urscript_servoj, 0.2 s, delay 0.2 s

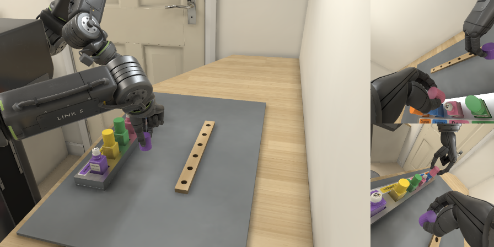R joints 98 40 -91 85 125 -72 -58, 523 -110 113, 1 0 -100, -15 99 0, 19, tips 13 23 104, 20 55 105, 5 55 105, -8 35 48, -18 35 43. L joints 141 11 -122 120 95 -73 124, 433 32 141, 1 0 -100, -89 -45 -1, 19, tips 12 -23 104, 20 -55 105, 4 -55 105, -8 -35 47, -18 -35 43. Torso joints 575. Base. Camera 786 -661 499, -25 83 -51, 96 27 -3
servoj([1.7023, 0.7061, -1.5928, 1.4910, 2.1884, -1.2587, -1.0041]) # right
rq_move(194) # right
set_thumb([0.013, 0.023, 0.104]) # right
set_index([0.020, 0.055, 0.105]) # right
set_middle([0.005, 0.055, 0.105]) # right
set_ring([-0.008, 0.035, 0.048]) # right
set_little([-0.018, 0.035, 0.043]) # right
servoj([2.4683, 0.1948, -2.1311, 2.0952, 1.6586, -1.2683, 2.1670]) # left
rq_move(194) # left
set_thumb([0.012, -0.023, 0.104]) # left
set_index([0.020, -0.055, 0.105]) # left
set_middle([0.004, -0.055, 0.105]) # left
set_ring([-0.008, -0.035, 0.047]) # left
set_little([-0.018, -0.035, 0.043]) # left
set_torso([0.575])
set_base([0.000, 0.000, 0.0000])

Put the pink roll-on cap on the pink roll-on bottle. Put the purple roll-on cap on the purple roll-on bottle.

servoj([2.0015, 0.7702, -1.9232, 1.6625, 2.5177, -1.4449, -1.5185]) # right
rq_move(240) # right
set_thumb([0.015, 0.046, 0.096]) # right
set_index([0.018, 0.043, 0.101]) # right
set_middle([0.005, 0.043, 0.100]) # right
set_ring([-0.008, 0.035, 0.047]) # right
set_little([-0.018, 0.034, 0.044]) # right
servoj([2.4703, 0.1565, -2.1193, 2.1078, 1.7023, -1.2857, 2.2417]) # left
rq_move(241) # left
set_thumb([0.015, -0.047, 0.096]) # left
set_index([0.018, -0.044, 0.101]) # left
set_middle([0.005, -0.045, 0.101]) # left
